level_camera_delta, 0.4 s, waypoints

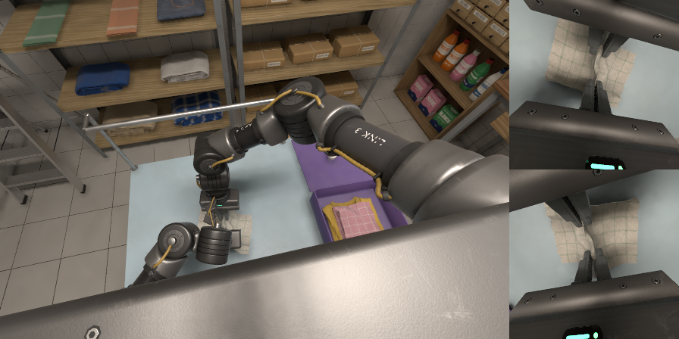R -101 732 245, 1 98 -19, -100 0 -5, 9. L -94 730 181, -2 95 32, 100 0 5, 3. Base. Head -12 60. Camera 796, 0 87 50, 100 0 0

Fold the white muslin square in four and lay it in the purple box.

R500479501500500500496 L501479499501500500502 B500500500 E499500
